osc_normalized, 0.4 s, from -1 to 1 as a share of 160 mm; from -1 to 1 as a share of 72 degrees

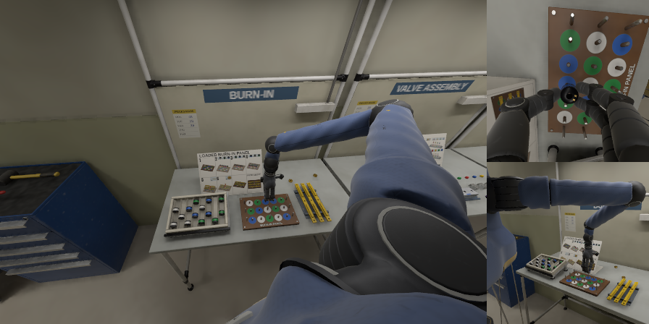R 557 -556 91, -1 0 -100, -87 49 1, 23, tips 0 -23 176, 15 23 177, -15 22 177. Base. Camera 124 -61 891, 62 -45 -64, -59 -81 0

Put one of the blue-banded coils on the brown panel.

[0.037, 0.009, -0.039, 0.000, 0.000, 0.000, 0.89, 0.000, 0.000, 0.000, 0.000, 0.000, 0.000, 0.000, 0.000, 0.000, 0.000, 0.000, 0.000]
